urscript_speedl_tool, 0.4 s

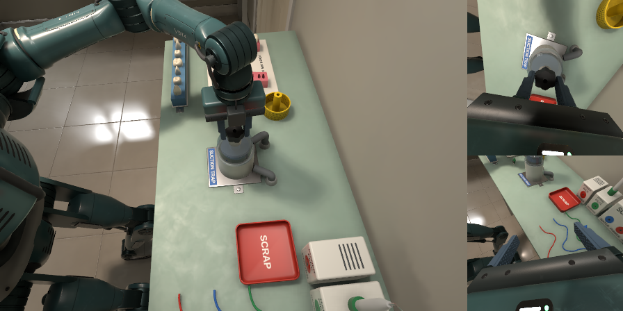R -169 448 -66, 43 60 67, 90 -28 -32, 110. L -9 458 334, 0 100 1, 99 0 15, 40. Base. Camera 609, -2 86 51, 100 2 0

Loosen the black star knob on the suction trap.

speedl(in_tool([0.000, 0.000, 0.000, 0.00, 0.00, 0.00]), a=5) # right
rq_move(0) # right
speedl(in_tool([0.000, -0.002, 0.000, 0.00, 0.00, -0.56]), a=5) # left
rq_move(127) # left
set_base([0.000, 0.000, 0.000])
